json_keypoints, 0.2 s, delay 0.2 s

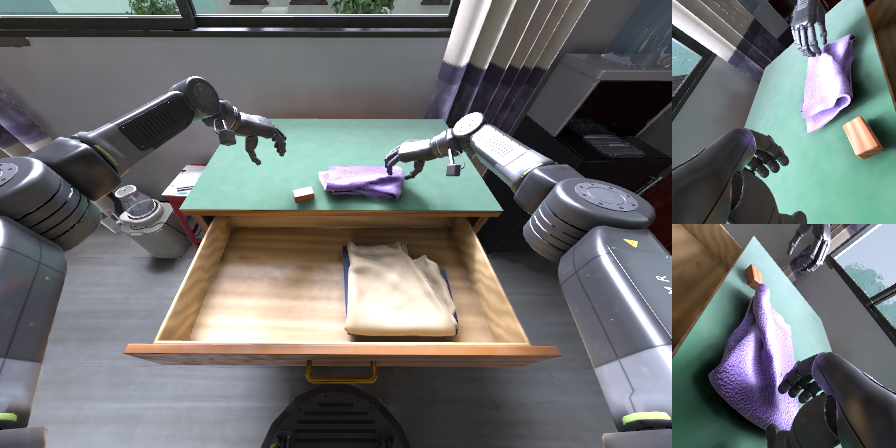R 749 -201 194, 29 9 -95, 30 94 18, 39, tips 16 24 123, 21 76 125, 4 80 125, -13 80 122, -27 81 110. L 736 191 266, 22 2 -98, -54 84 -10, 54, tips 15 -12 124, 21 -82 125, 4 -82 125, -13 -82 121, -27 -84 109. Base. Head 0 39. Camera 172 0 630, 65 0 -76, 0 -100 0
{"right": {"points": [713.9, -211.9, 308.1, 740.2, -229.3, 188.6, 757.7, -173.6, 199.1], "thumb": [15.6, 23.8, 123.3], "index": [20.6, 75.9, 124.8], "middle": [3.7, 80.2, 124.6], "ring": [-12.7, 79.8, 121.9], "little": [-26.7, 81.1, 110.2]}, "left": {"points": [709.8, 188.5, 383.1, 716.1, 222.5, 262.3, 756.2, 160.2, 269.8], "thumb": [15.2, -12.3, 124.1], "index": [21.1, -81.8, 125.0], "middle": [3.9, -81.7, 125.1], "ring": [-12.6, -82.2, 121.2], "little": [-27.4, -84.3, 108.9]}, "base": [0.0, 0.0, 0.000], "head": [0.000, 0.680]}

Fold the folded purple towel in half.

{"right": {"points": [705.6, -224.2, 298.2, 732.3, -238.4, 177.2, 751.4, -174.8, 193.2], "thumb": [15.0, 15.2, 124.4], "index": [21.2, 78.6, 125.2], "middle": [3.6, 78.2, 125.0], "ring": [-12.7, 79.0, 121.8], "little": [-27.7, 81.1, 109.2]}, "left": {"points": [709.8, 187.8, 383.1, 716.3, 221.8, 262.3, 756.1, 159.7, 269.8], "thumb": [15.3, -12.1, 124.1], "index": [21.0, -81.1, 125.0], "middle": [3.9, -81.3, 125.1], "ring": [-12.5, -81.6, 121.2], "little": [-27.3, -84.3, 108.9]}, "base": [0.2, 0.1, 0.000]}
